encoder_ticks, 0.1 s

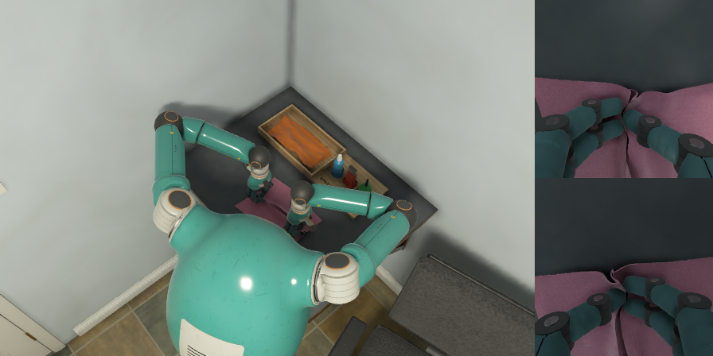R joints 85 40 -76 124 -109 89 130, 321 -35 16, -2 1 -100, -89 46 2, 0, tips 0 -6 143, 12 8 145, -12 7 145. L joints 92 59 -85 121 -101 75 56, 389 140 16, -2 1 -100, 89 -46 -2, 0, tips 0 8 143, 12 -8 145, -12 -7 145. Torso joints 433. Base. Camera -445 -296 1550, 50 24 -83, 41 -91 -2
3017,2498,1185,3460,812,3060,3524,0,0,-6,143,12,8,145,-12,7,145,3097,2721,1078,3424,898,2905,2686,0,0,8,143,12,-8,145,-12,-7,145,433,0,0,2048

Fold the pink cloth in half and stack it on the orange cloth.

3021,2497,1189,3463,818,3064,3528,0,0,7,135,12,-4,140,-12,-5,140,3101,2723,1082,3424,905,2909,2684,0,0,-7,135,12,4,139,-12,5,139,433,0,0,2048
